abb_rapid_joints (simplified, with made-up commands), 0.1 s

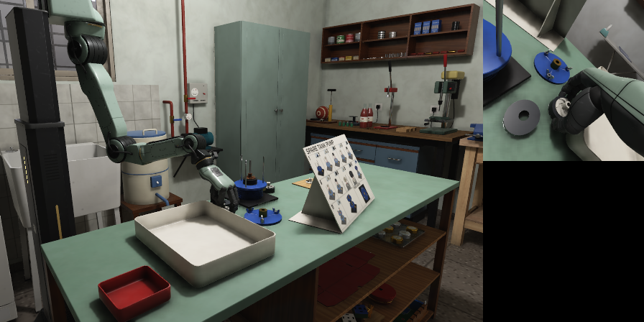R joints 64 14 90 -11 -69 17, 330 -541 26, 0 1 -100, 17 -99 -1, 51, tips 20 20 149, 31 90 150, 8 90 150, -13 52 67. Torso joints 682. Base. Camera -359 -1410 457, 65 73 -22, 75 -67 0
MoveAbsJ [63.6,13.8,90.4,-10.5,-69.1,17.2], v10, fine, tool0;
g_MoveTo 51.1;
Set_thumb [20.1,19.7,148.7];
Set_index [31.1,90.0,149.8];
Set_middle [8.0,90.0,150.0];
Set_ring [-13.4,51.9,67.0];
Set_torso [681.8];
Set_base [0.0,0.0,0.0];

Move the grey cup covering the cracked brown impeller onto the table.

MoveAbsJ [63.5,13.6,89.7,-10.8,-68.1,17.6], v50, fine, tool0;
g_MoveTo 36.2;
Set_thumb [20.9,40.0,145.6];
Set_index [29.9,80.7,149.0];
Set_middle [7.9,79.6,147.5];
Set_ring [-13.4,51.2,67.7];
Set_base [-0.1,0.0,0.0];
